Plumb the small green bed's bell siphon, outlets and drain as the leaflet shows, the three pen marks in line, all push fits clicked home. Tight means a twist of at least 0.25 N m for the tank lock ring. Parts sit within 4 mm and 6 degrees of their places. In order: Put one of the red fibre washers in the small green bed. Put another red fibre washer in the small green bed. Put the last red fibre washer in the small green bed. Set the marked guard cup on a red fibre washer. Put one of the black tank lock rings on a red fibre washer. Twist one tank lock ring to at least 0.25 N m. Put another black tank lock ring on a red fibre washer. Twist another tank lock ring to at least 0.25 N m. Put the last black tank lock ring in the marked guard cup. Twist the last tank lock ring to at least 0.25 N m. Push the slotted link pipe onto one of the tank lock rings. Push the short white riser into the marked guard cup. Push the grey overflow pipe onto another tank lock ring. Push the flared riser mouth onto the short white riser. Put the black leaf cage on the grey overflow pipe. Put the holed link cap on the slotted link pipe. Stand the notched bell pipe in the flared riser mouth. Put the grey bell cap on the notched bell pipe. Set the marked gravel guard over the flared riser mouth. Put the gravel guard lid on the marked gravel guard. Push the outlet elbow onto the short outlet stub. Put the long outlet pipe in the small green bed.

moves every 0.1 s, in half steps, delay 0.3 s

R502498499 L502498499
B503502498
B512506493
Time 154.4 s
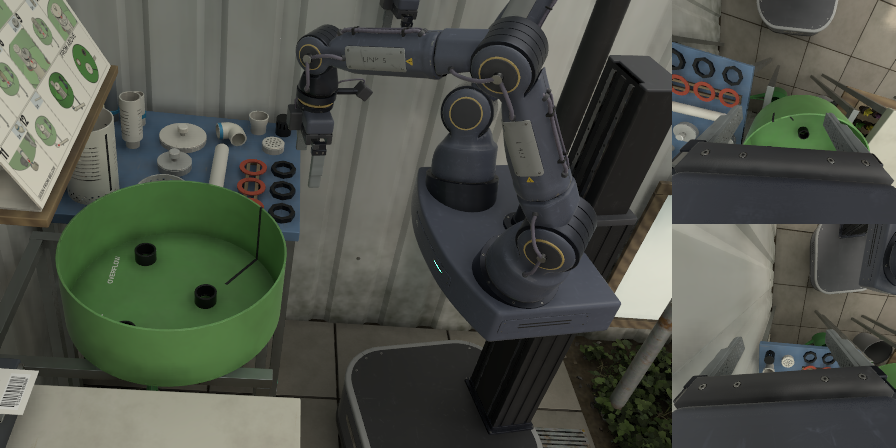C539 R559669635500600500522500402110e623594592 L513682518500600500522500402110e579600481

B524513486
B536519479
B545524474
B551526471
B554528469
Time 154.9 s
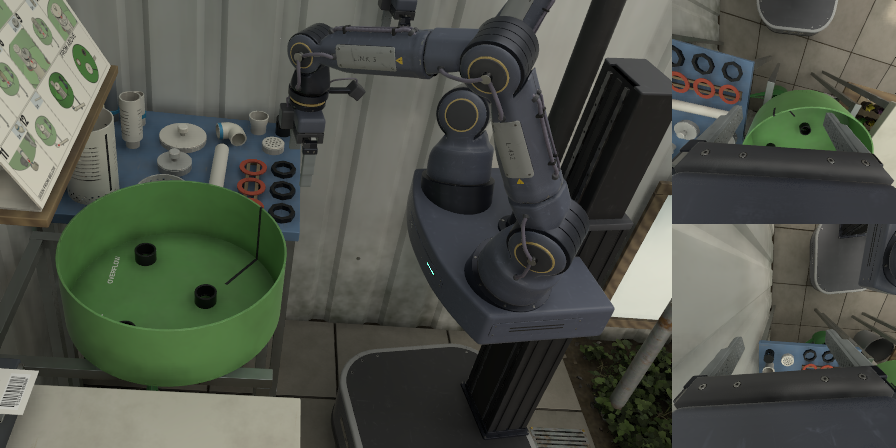C539 R555668630500600500517500401110e617594585 L503681515500600500517500401110e569600475

B556528467
B554527468
B549525471
B542522476
B532517481
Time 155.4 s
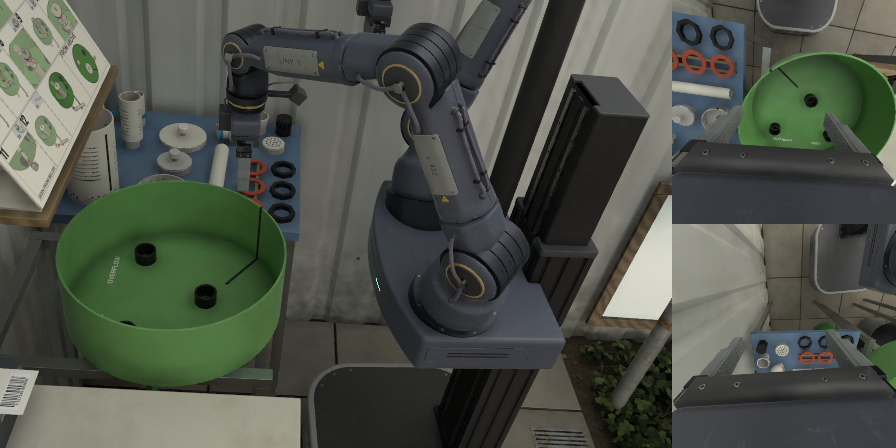C539 R541669617500600500506500400110e598594566 L476682509500600500506500400110e538600463

B521511488
hold
hold
hold
hold
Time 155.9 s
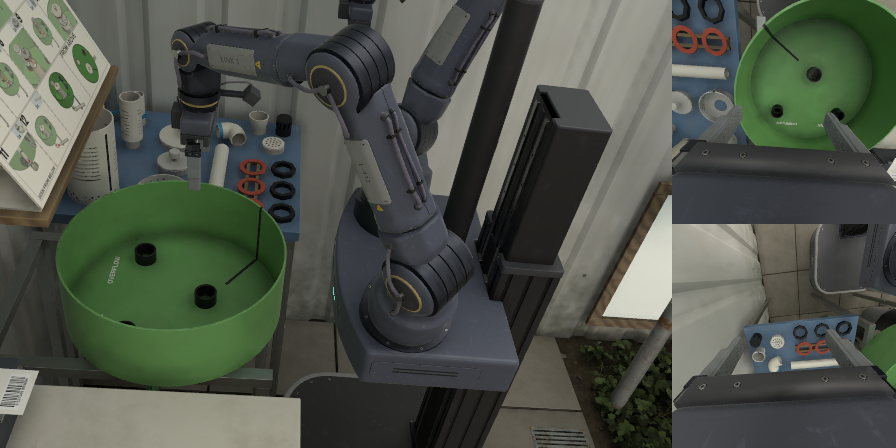C539 R535668612500600500501500400110e588594556 L465682507500600500501500400110e521600457

hold
hold
hold
hold
R495498495499500502500 L508494488501504502500
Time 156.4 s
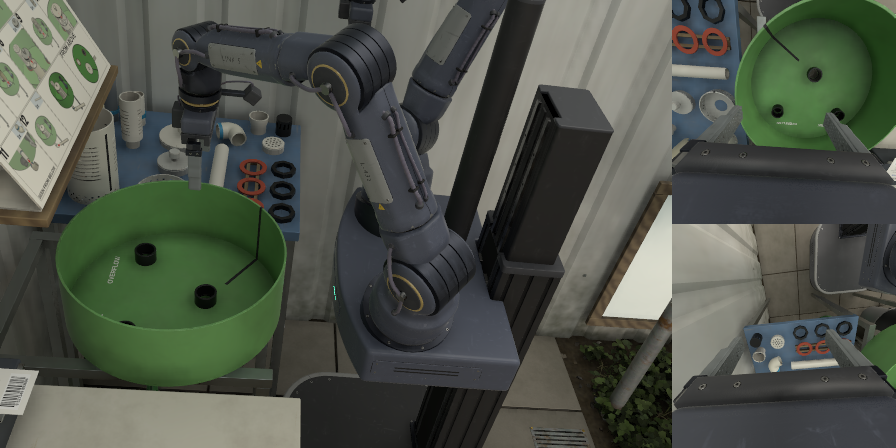C539 R535669612500600500501500400110e588594557 L465682507500600500501500400110e521600457

R486496492501500504500 L514488473505510505500
R476494489500500506500 L522480456508516510500
R470494488500500506500 L528474443509522513500
R464492486500500508500 L535468433510528515500
R459492482499500510500 L539466428512530518500
R455490481501500511500 L539464426512530518500
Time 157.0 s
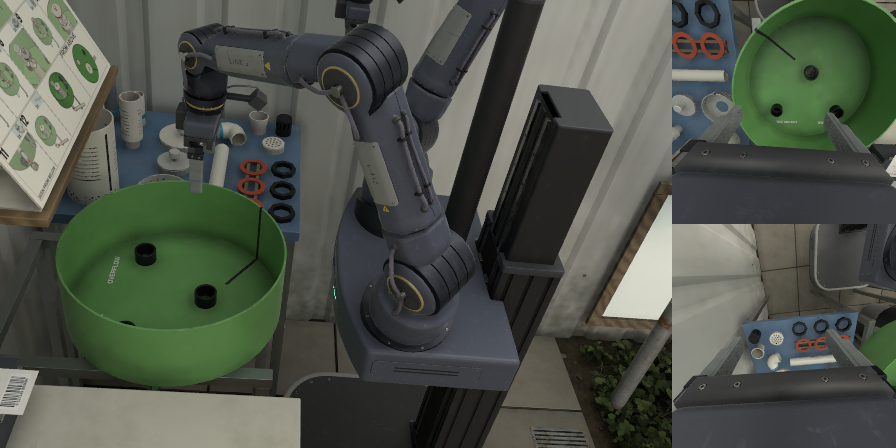C539 R531668611497600500501500400110e588594558 L468679501495600504492503400110e529596447

R451490482501500511500 L539464426512530518500
R449492482501500513500 L539466428512530518500
R449492482501500513500 L539466426512530518500
R449490482499500512500 L541464426510530517500
R449490482499500510500 L541464426510530517500
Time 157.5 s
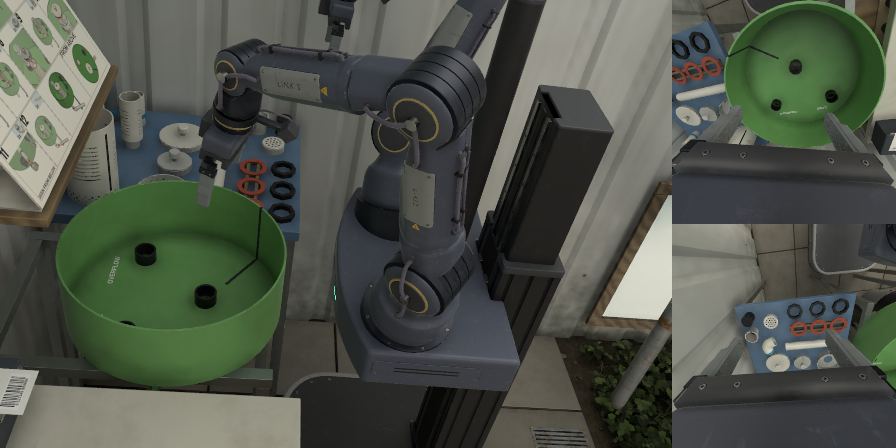C539 R517666606487599500501500400110e586594560 L479669480480596520461511409110e551593424

R449492482501500513500 L541464426512530518500
R447492481501500513500 L541464426512530518500
R449490482501500513500 L541464428512530516500
R448490484501500511500 L541464428510532515500
R448492484499500510500 L541464426510532517500e563542466
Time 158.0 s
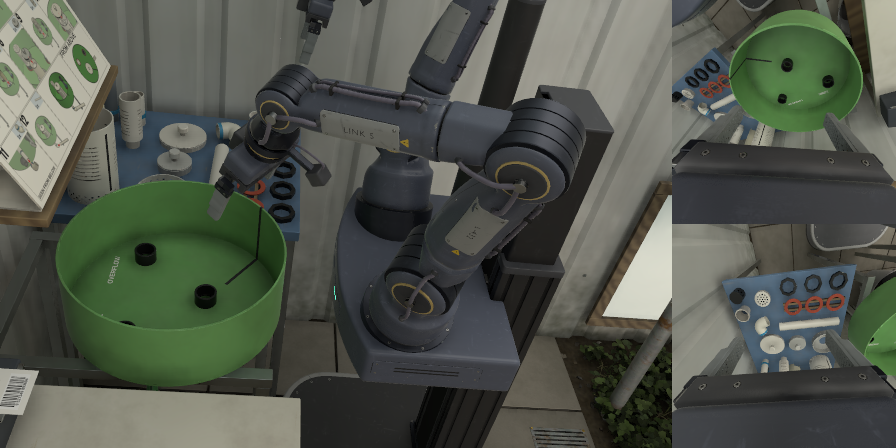C539 R503664602477597500501500400110e584594563 L490659461472589536436511424110e578599410

R450492484499500512500 L541464428512530518500
R457492484499500510500 L540464430512530518500
R462492487500500508500 L540466432510530517500
R468494489500500508500 L532472443508524515500
R475496491500500506500 L524478457506518510500
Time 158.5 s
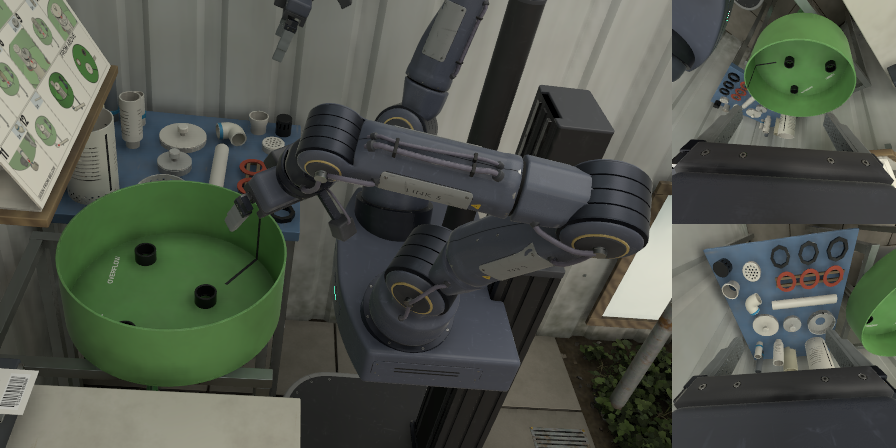C539 R491662598468595500501500400110e580594567 L500651443471580552418507444110e595610401

R481496495501500504500 L519484470504514507500
R485496496501500504500 L513488477503510505500
R492498498 L508494488
hold
hold
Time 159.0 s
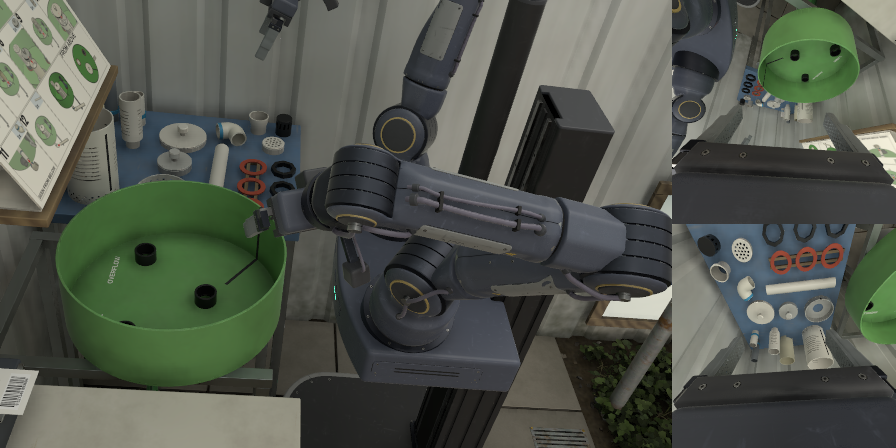C539 R483660595463593500501500400110e577594568 L507644430473573563408500461110e600616396

hold
R508502500500498500466
R515510500501496498500
R513536499500486494500
R506562500501476490500
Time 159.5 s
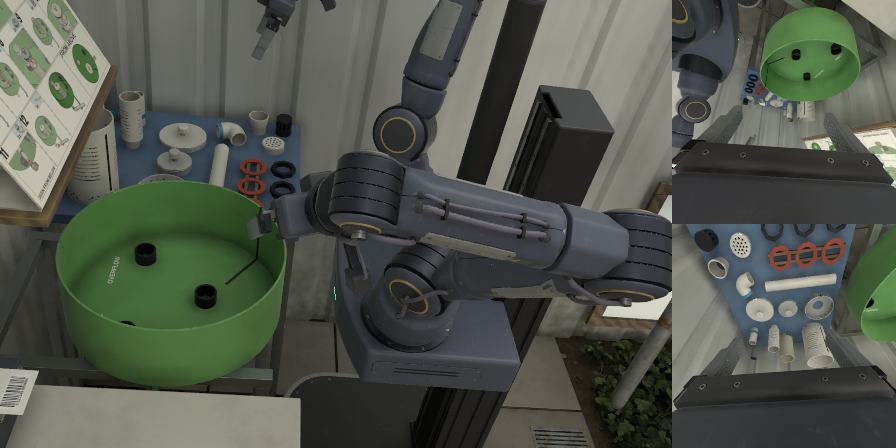C539 R483661595463593500501500400110e578594568 L508644430474573563408500461110e600616396

R501576498501470488500
R501582498501468488500
R501584498503466488500
R500586500506466487500
R498584499506468487500
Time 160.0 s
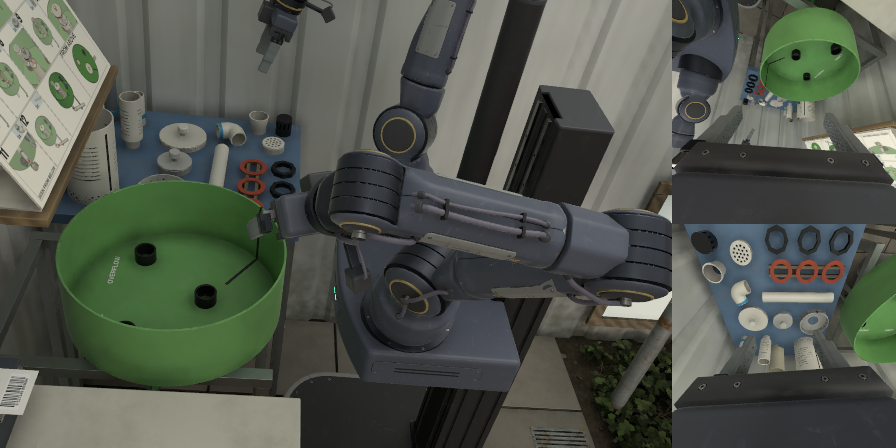C539 R485674594470595494520500402076e570593572 L508644430474573563408500461110e600616396

R500584500505468489500
R500574500505470491500
R500566500505472491500
R502570501507472490500
R502576501509470490500
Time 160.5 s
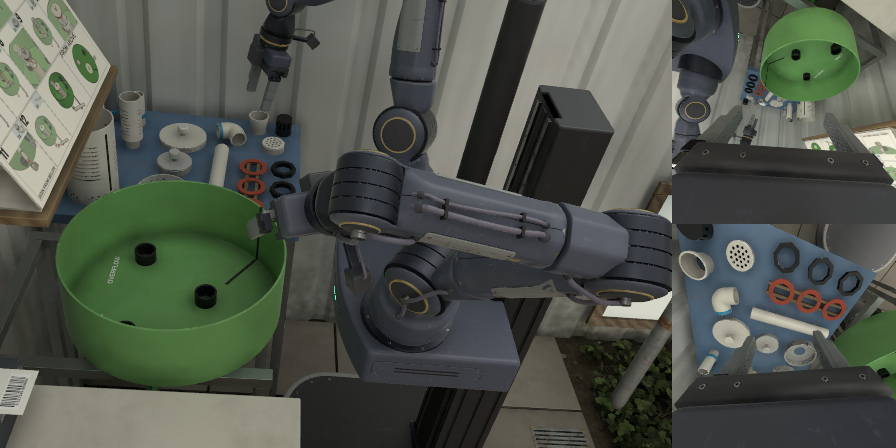C539 R484699594484598491551500414076e554595578 L508644430474573563408500461110e600616396

R504580501508468492500
R504580501508468492500
R503580503510468492500
R503578503510468492500
R503566503507478496500
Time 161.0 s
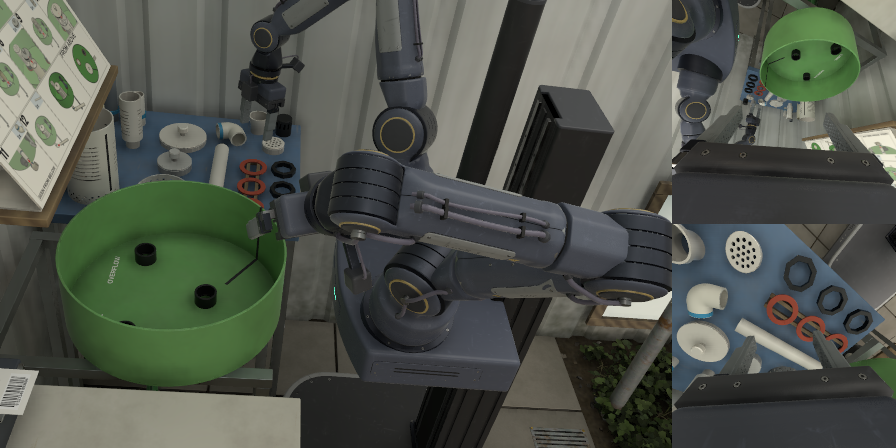C539 R485719594495600495573500432076e537602584 L508644430474573563408500461110e600616396

R502552501503490497500
R502528501502496499500
R502508501
hold
hold
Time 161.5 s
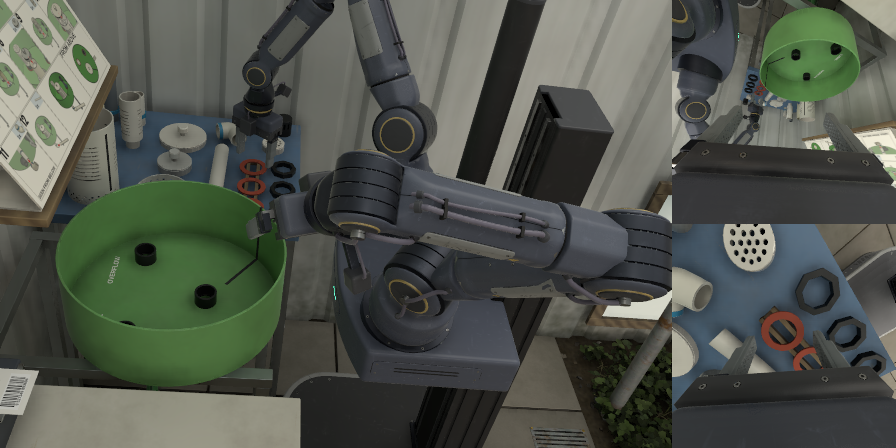C539 R485735595501600500584500445076e524609587 L508644430474573563408500461110e600616396

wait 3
R502498501
hold
hold
R500518500499500502500
R498534501
R498526501
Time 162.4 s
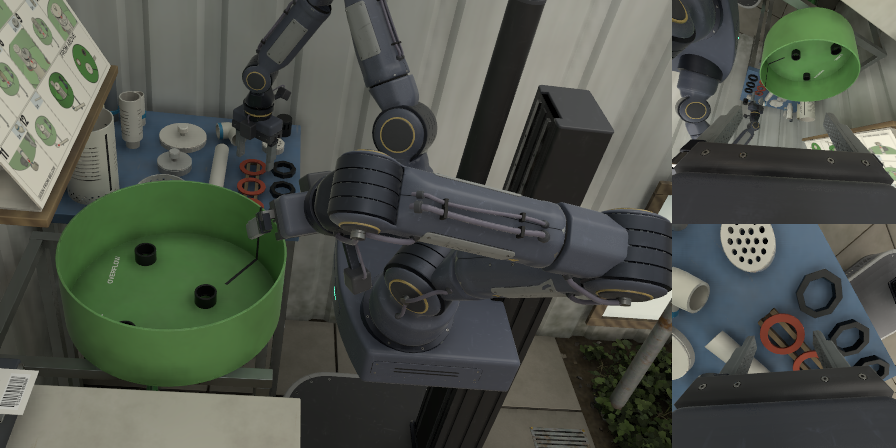C539 R485735595500600501584500445076e524609587 L508644430474573563408500461110e600616396

hold
hold
R502500501
R502500501498500499485
hold
hold
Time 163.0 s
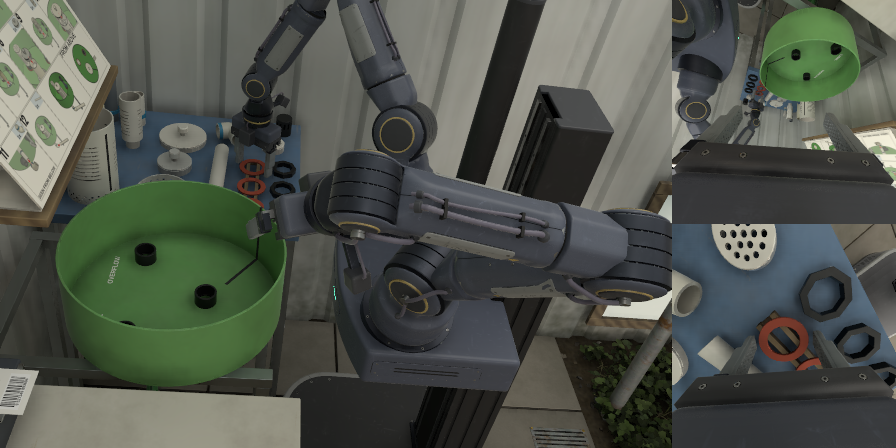C539 R485740595499600500584501445076e521612588 L508644430474573563408500461110e600616396

hold
hold
hold
R501496498
R497474489
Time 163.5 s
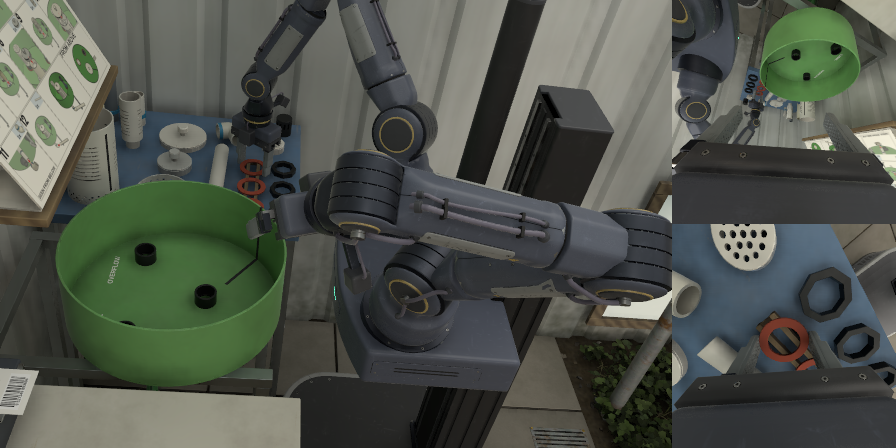C539 R485740595500600499584500445064e521612589 L508644430474573563408500461110e600616396

R494452478
R488436455500498500500
R481430435500496500500
R476430421500494500500
R473436416500494500500
R471438411500494500500
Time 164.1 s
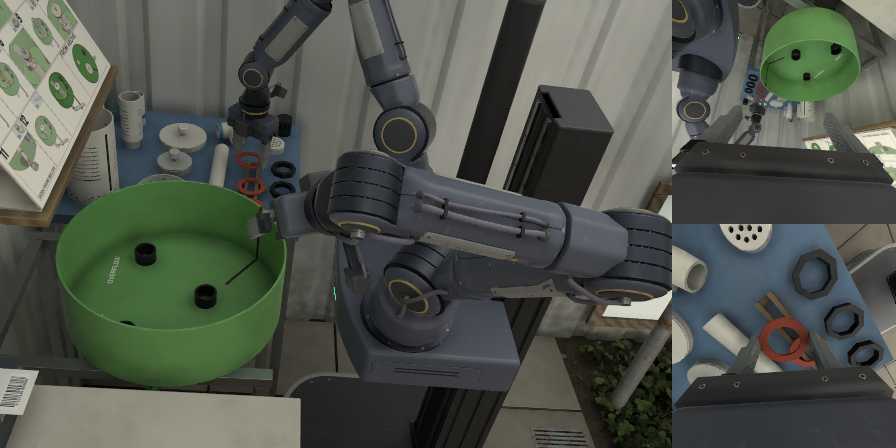C539 R482728586500600500585500447064e527605582 L508644430474573563408500461110e600616396

R473442411500494500500
R473446410
R471450409500496500500
R470456407500494500500
R469462402498494499500
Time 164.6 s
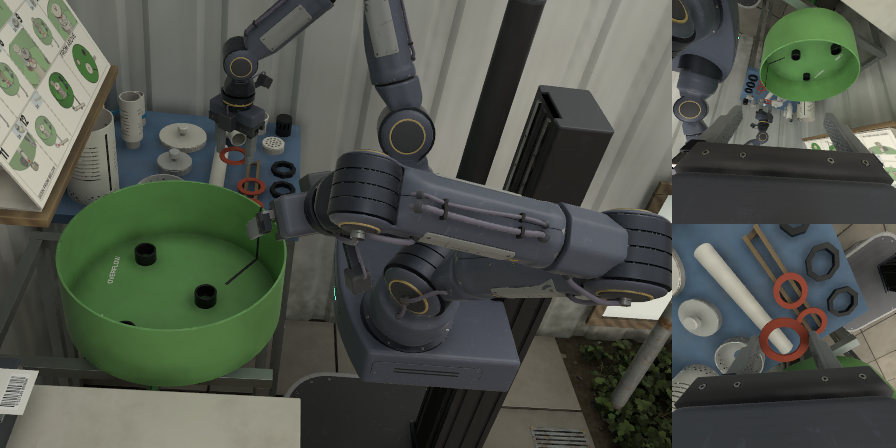C539 R474711562499600500587501451064e531599574 L508644430474573563408500461110e600616396

R468470398498494499500
R468482398500494500500
R467498395500494500500
R469510396
R468518400500496500500
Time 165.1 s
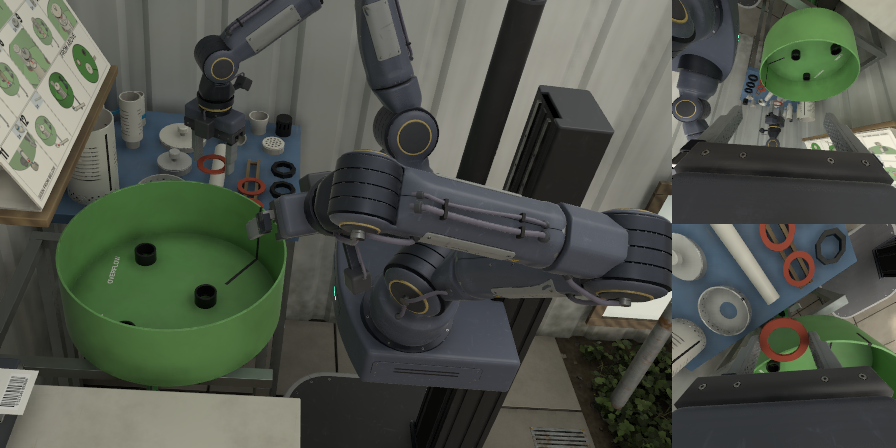C539 R465702533500600500590500456064e524600565 L508644430474573563408500461110e600616396

R468524398499494502500
R468530400498494501500
R469532400498494501500
R470534405500494500500
R469536400500494500500
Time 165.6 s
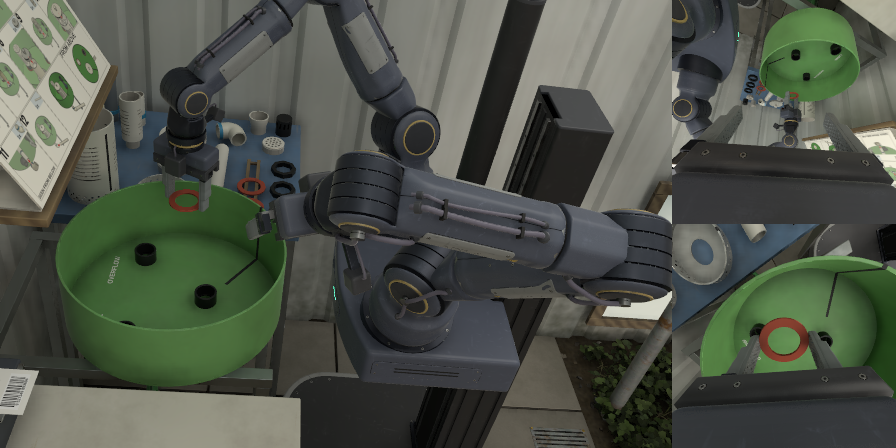C539 R456709505500600500592500460064e508607549 L508644429474573563408500461110e600616396

R470536405499496502500
R470538407499494502500
R470542407498494501500
R470546407498494501500
R472548413499496502500 L501498502
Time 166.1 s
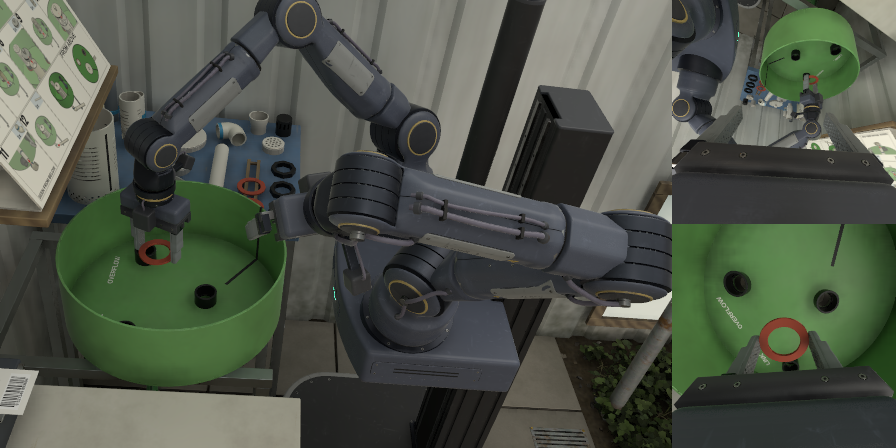C539 R448718481500600501593500464064e497621530 L508644429474573563408500461110e600616396

R475552418499496502500
R482548443
R491544466500498500500
R495524488
R499508498
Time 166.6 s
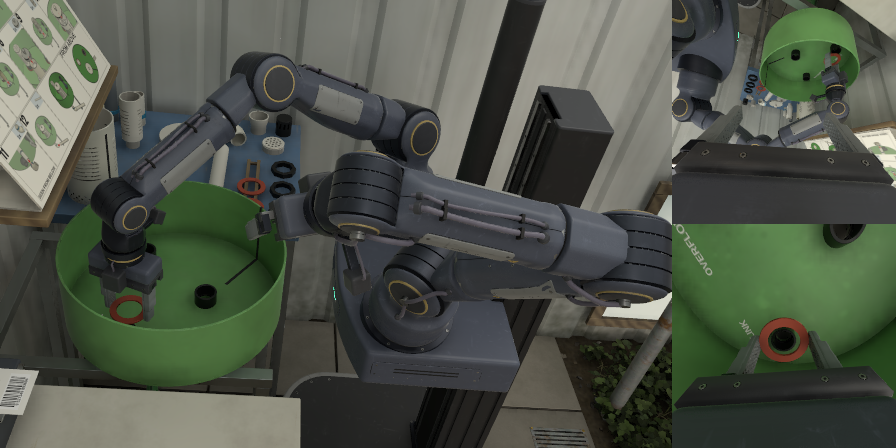C539 R441731459500600500595500468064e491641511 L507644429474573563408500461110e600616396

R499498502498500501500
hold
hold
hold
hold
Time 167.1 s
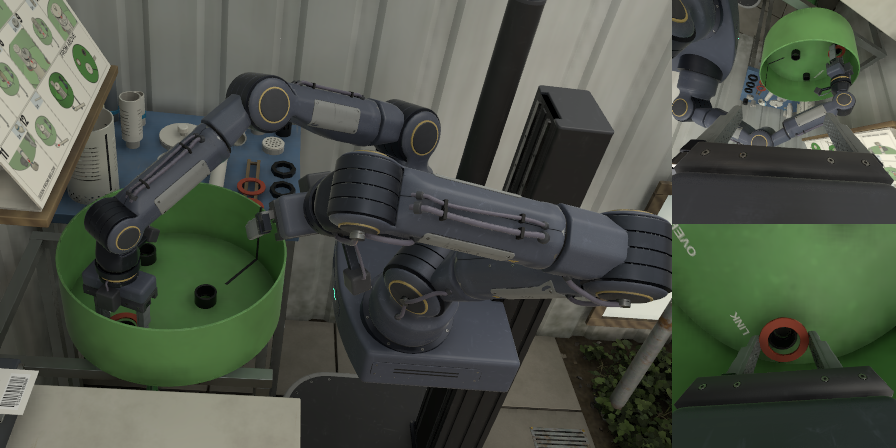C539 R440735457500600500595500469064e490645509 L507644429474573563408500461110e600616396

R503496503
hold
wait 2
R501502504
R500506506
R501516504499500502500
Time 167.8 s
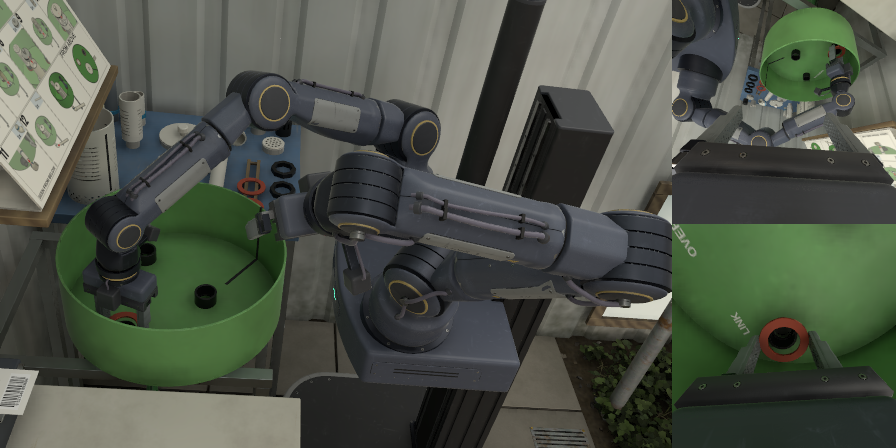C539 R441735457500600500595500469064e490645510 L507644429474573563408500461110e600616396

R501526502
R501534502
R501532502
R501520502
hold
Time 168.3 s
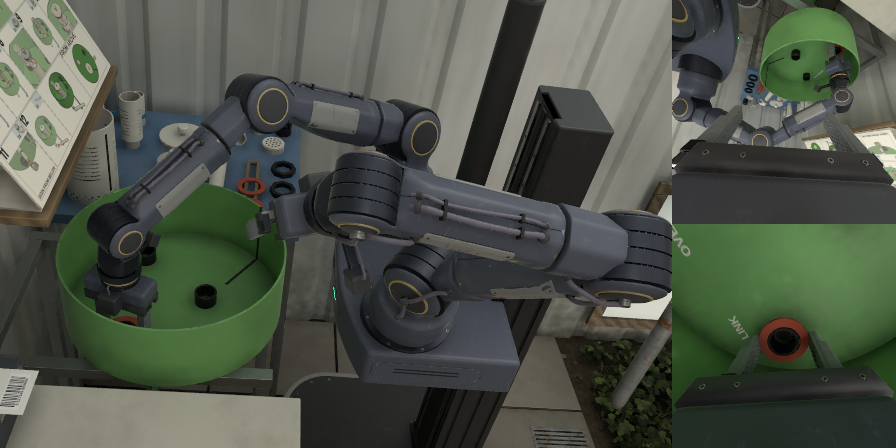C539 R440741458499600500595500469064e490647509 L507644429474573563408500461110e600616396

hold
hold
R501500502500500500517
hold
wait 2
R502500501
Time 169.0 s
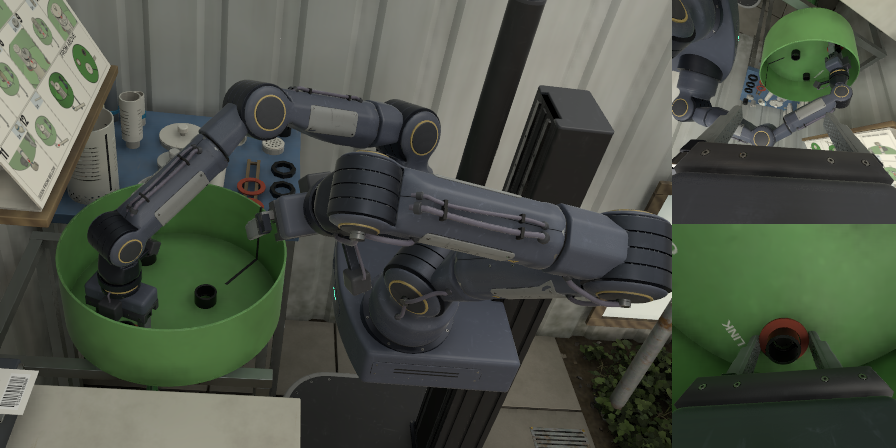C539 R440743458500600500595500469065e489649509 L508644429474573563408500461110e600616396

hold
R506488508500500500495
R511466520
R517446542499504502500
R526438565499506502500
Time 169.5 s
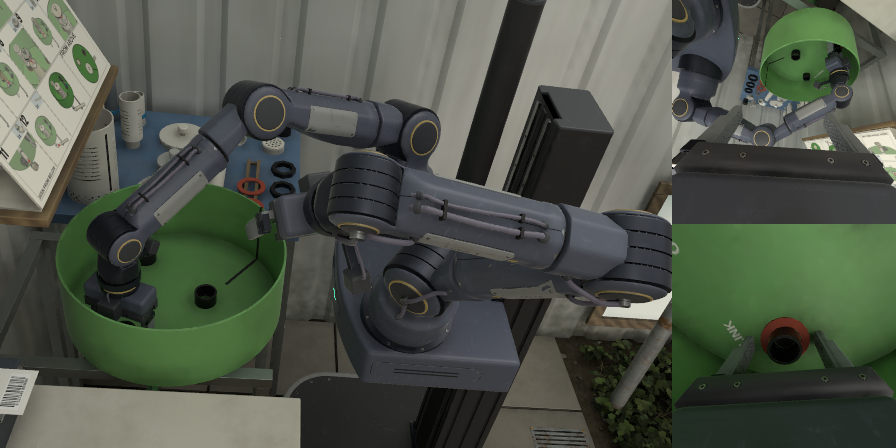C539 R441742459500600500595500469081e489648509 L507644429474573563408500461110e600616396

R531438581500508500500
R536440589501508498500
R538446589501508498500
R539446592501508498500
R538448594501508498500
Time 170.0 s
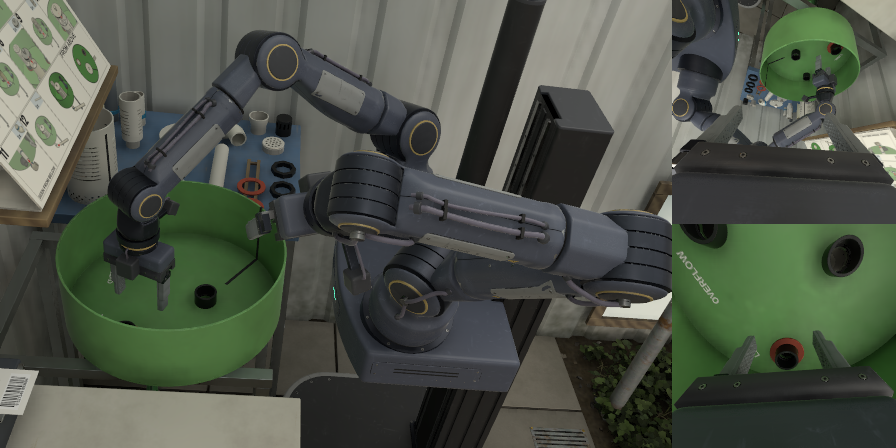C539 R448726478499600500593501463076e494627524 L508644429474573563408500461110e600616396

R538452596500508500500
R538452596502508501500
R538452596502506499500
R538454596501506498500
R538456596500508500500
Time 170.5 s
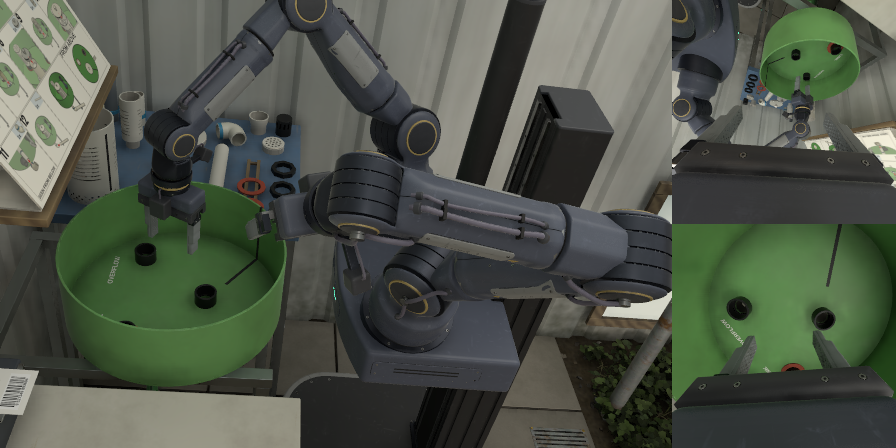C539 R457714500499600500590501457076e505610543 L508644430474573563408500462110e600616396

R538458596500508500500
R538458596501508498500
R537472591501508498500
R536496587501506498500
R535520584500506500500
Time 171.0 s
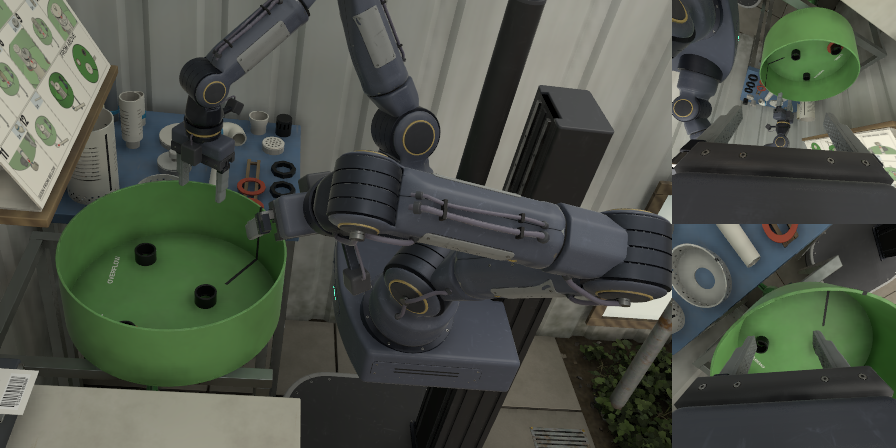C539 R467702528500600500587500450076e522600561 L508644430474573563408500462110e600616396

R534538588500508500500
R534550588502508501500
R536558589502508501500
R536562587500508500500
R533562584500506500500
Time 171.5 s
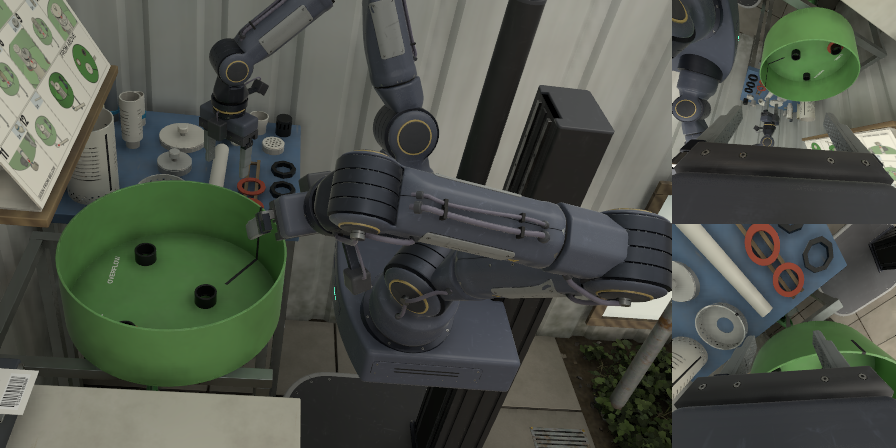C539 R476710551499600500583500444076e531598570 L508644430474573563408500461110e600616396

R532566579501506498500
R532572573500508500500
R524568556502506501500
R515558537502504501500
R507540519
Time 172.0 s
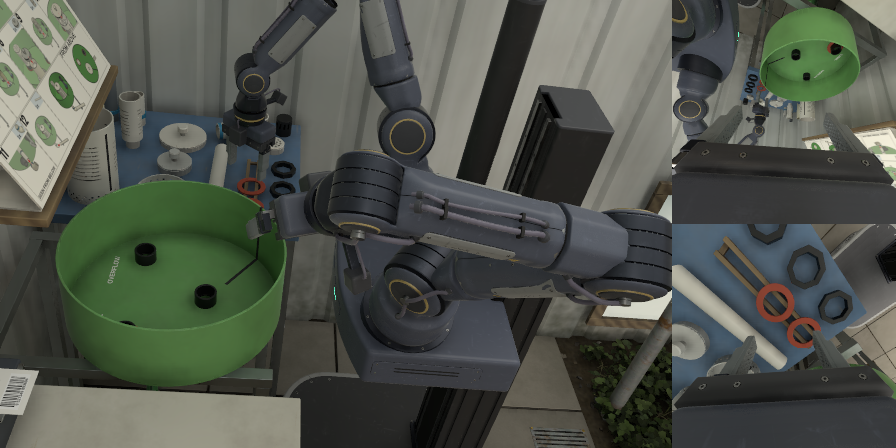C539 R484726570500600499580500439076e527602577 L508644430474573563408500461110e600616396

R504516507
hold
hold
hold
hold
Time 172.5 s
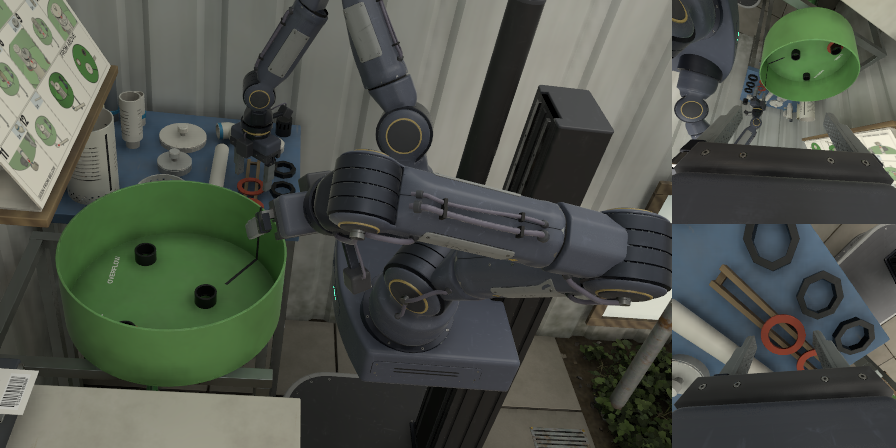C539 R486735576500600500578500438076e521607579 L508644430474573563408500461110e600616396

hold
R500500500
hold
R501500498
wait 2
R499518502
R499534502
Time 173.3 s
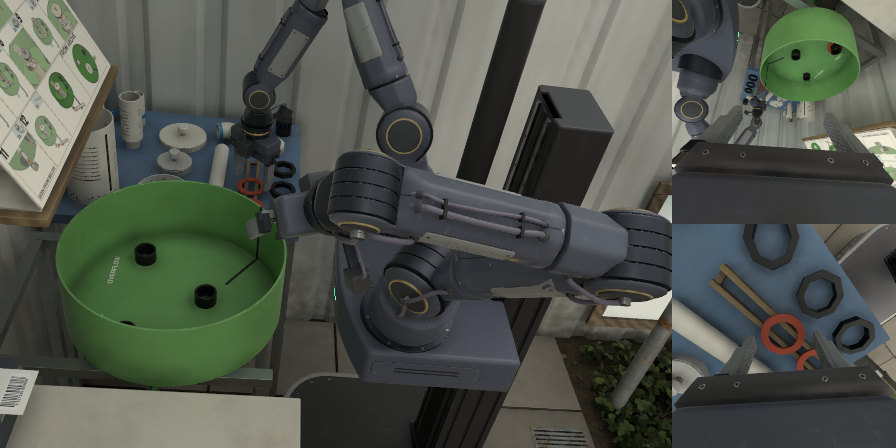C539 R486735575500600500578500438076e521607579 L508644430474573563408500461110e600616396

R499528502
hold
hold
hold
R502500501498500499485
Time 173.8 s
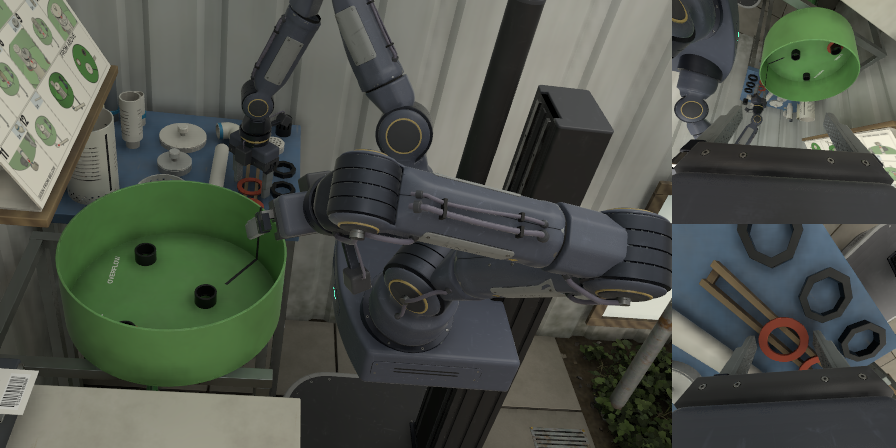C539 R485740575500600500578500438076e516610579 L507644430474573563408500461110e600616396

hold
R502498501500500500500
R500498500
hold
hold
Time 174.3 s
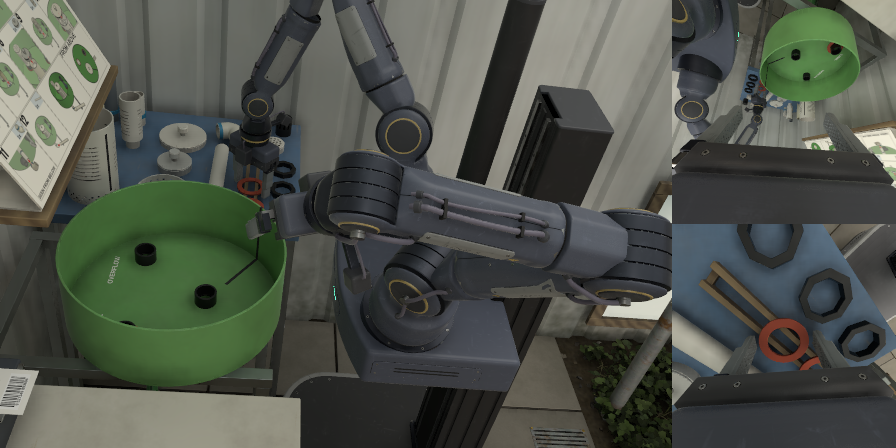C539 R486740576500600500579500438065e516610579 L508644430474573563408500461110e600616396

R499486496
R495460488500502500500
R489436472500504500500
R480420453500506500500
R473416439500510500500
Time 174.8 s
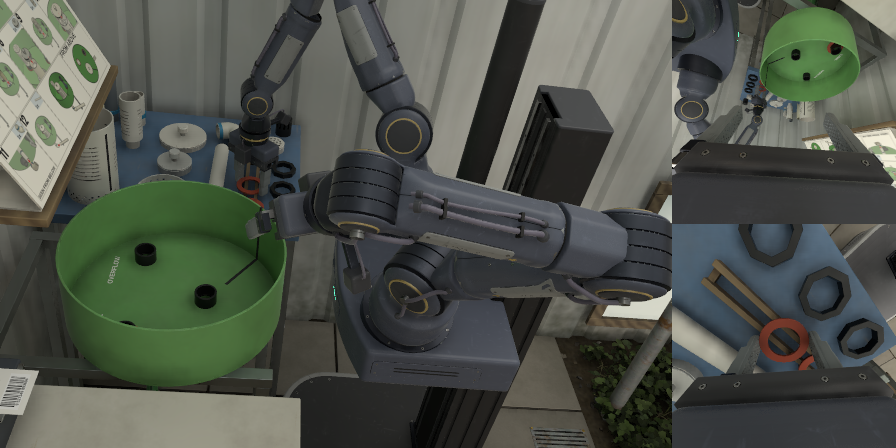C539 R485737575500600500578500438065e519608579 L507644430474573563408500461110e600616396

R469416431500510500500
R468422427500510500500
R466428426500510500500
R462432419498510499500
R461440415498510499500
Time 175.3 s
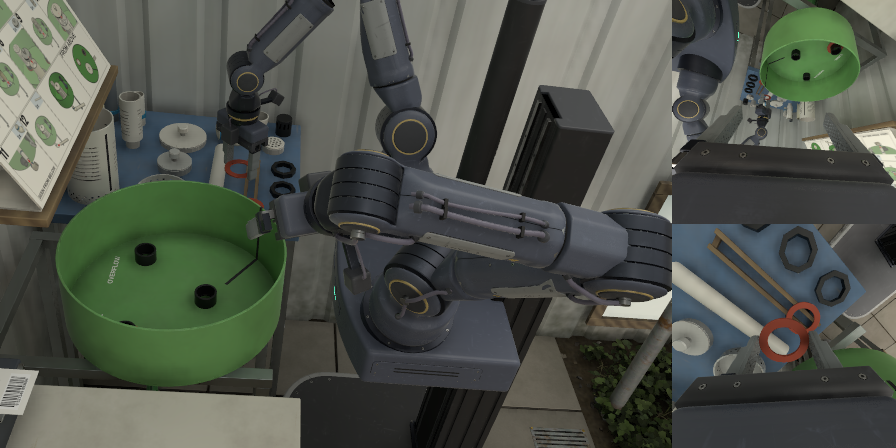C539 R478716559500600500573500432065e529599572 L508644430474573563408500461110e600616396

R460452412500510500500
R458464405500510500500
R456484405499510502500
R450504403499510502500
R446526417500510500500
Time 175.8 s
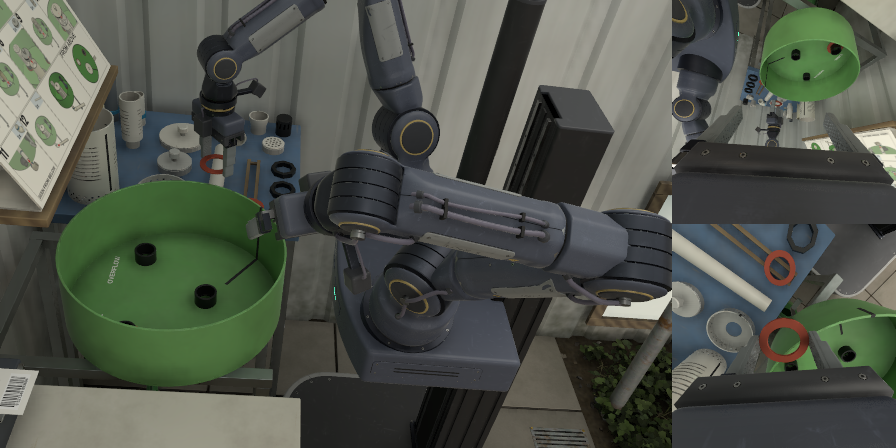C539 R467701535500600500566500425065e525599563 L508644430474573563408500461110e600616396

R439548429500510500500
R437568451498510501500
R438580468498508501500
R441590482499510502500
R447592488499510502500
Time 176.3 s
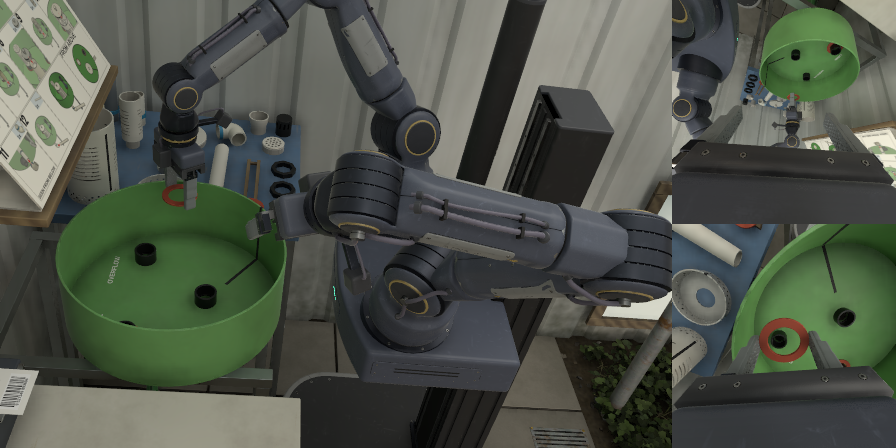C539 R450712513501600500558500419065e507608548 L507644429474573563408500461110e600616396

R460586493499508502500
R476570497499504502500
R489544501
R499518504
R501502502
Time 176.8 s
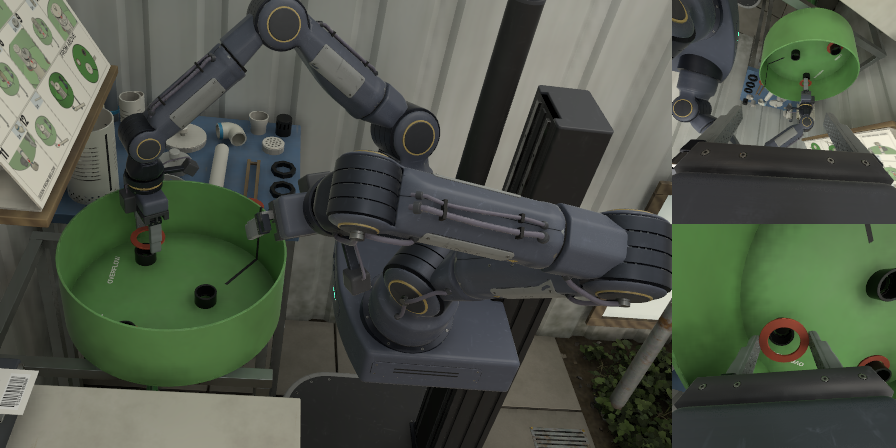C539 R439732510500600500553500415065e492624540 L507644429474573563408500461110e600616396

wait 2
R501500502
R501504504498500501500
R501516504
R501526502
R502532501
